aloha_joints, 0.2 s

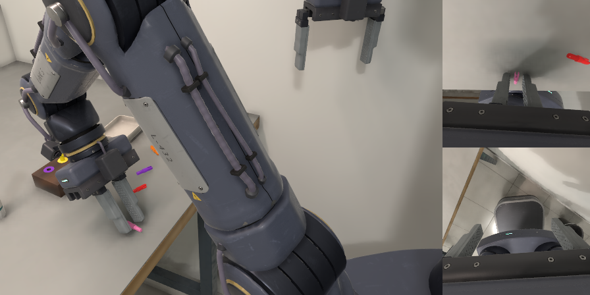R joints -34 24 15 80 -19 92 50, 377 5 199, 0 0 -100, 0 -100 0, 110. L joints 30 11 -5 106 -10 81 -165, 260 373 15, -36 -35 -87, 70 -72 0, 20. Torso joints 347. Camera -231 340 474, 80 -18 -57, -22 -97 0
[0.530, 0.187, -0.094, 1.856, -0.170, 1.420, -2.878, 0.18, -0.589, 0.424, 0.257, 1.397, -0.335, 1.602, 0.873, 1.00, 0.347]

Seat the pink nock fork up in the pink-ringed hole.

[0.530, 0.187, -0.094, 1.858, -0.170, 1.417, -2.879, 0.00, -0.590, 0.424, 0.257, 1.396, -0.336, 1.603, 0.874, 1.00, 0.347]
